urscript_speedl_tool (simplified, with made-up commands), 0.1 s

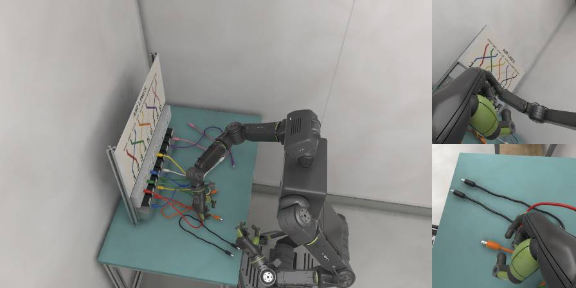R -43 1698 996, 56 82 8, -42 37 -83, 16, tips 17 25 106, 17 69 108, 6 43 74, -10 40 66, -21 39 59. L 110 1497 825, 10 -9 99, 87 49 -4, 17, tips 17 -25 106, 17 -69 108, 6 -44 75, -10 -40 66, -21 -39 59. Base. Camera 1746, -1 77 64, 100 2 0

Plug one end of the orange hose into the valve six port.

right: speedl(in_tool([-0.001, 0.011, 0.032, -0.30, -0.05, -0.19]), a=5)
right: rq_move(210)
right: set_thumb([0.000, 0.000, 0.000])
right: set_index([0.000, 0.000, 0.000])
right: set_middle([0.000, 0.000, 0.000])
right: set_ring([0.000, 0.000, 0.000])
right: set_little([0.000, 0.000, 0.000])
left: speedl(in_tool([0.000, 0.000, 0.000, 0.00, 0.00, 0.00]), a=5)
left: rq_move(210)
left: set_thumb([0.000, 0.000, 0.000])
left: set_index([0.000, 0.000, 0.000])
left: set_middle([0.000, 0.000, 0.000])
left: set_ring([0.000, 0.000, 0.000])
left: set_little([0.000, 0.000, 0.000])
set_base([0.000, 0.000, 0.00])
